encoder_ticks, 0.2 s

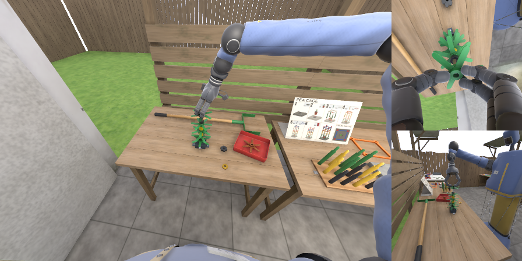R joints 112 34 -102 111 -65 18 15, 721 -20 271, 3 31 -95, -92 39 10, 19, tips 0 -25 159, 15 17 161, -15 15 161. Torso joints 627. Base. Head 1 43. Camera 140 -3 688, 73 2 -69, 2 -100 0
3317,2434,887,3310,1305,2258,2224,19,0,-25,159,15,17,161,-15,15,161,627,0,0,2048,2062,2537

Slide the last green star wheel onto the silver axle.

3312,2435,886,3310,1307,2252,2223,4,0,-11,151,15,4,153,-15,2,153,627,0,0,2048,2061,2538
